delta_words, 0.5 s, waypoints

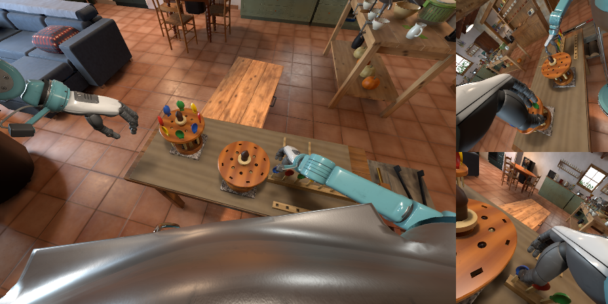R 210 589 306, -24 97 4, 20 0 98, 41, tips 15 19 124, 22 75 125, 4 75 125. L -296 356 286, 0 100 0, -86 0 -50, 28, tips 15 -25 125, 22 -68 126, 4 -68 125. Base. Camera 781, 0 85 52, 100 0 0

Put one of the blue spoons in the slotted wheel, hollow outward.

R right 6 down 40 near 1 cw 3 open 1t500500500i500500500m500500500 L right 0 open 1t500501500i500501500m500500500
